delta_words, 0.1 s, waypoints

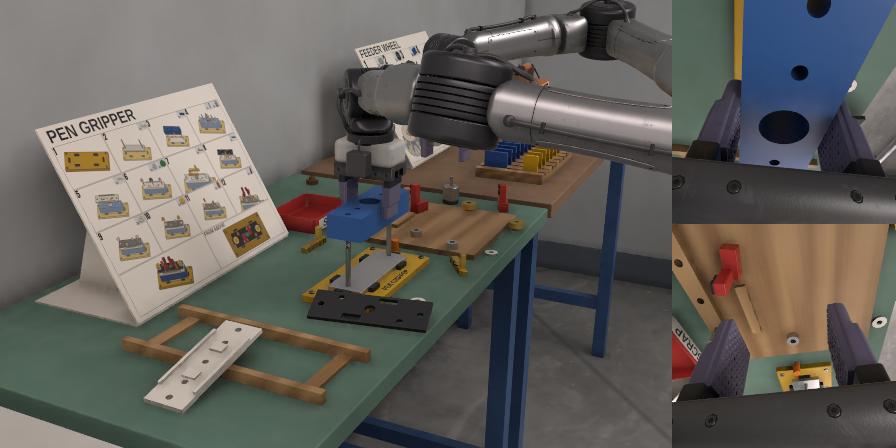R 198 379 1528, 0 100 0, 88 0 -47, 62. L 49 394 1244, 0 100 -1, 88 0 -47, 56. Base. Camera 518, 0 32 95, 100 0 0

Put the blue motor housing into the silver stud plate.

R left 1 up 1 near 1 tipnear 1 tipleft 1 L down 8 tipnear 1 tipleft 1 close 8 B500500500
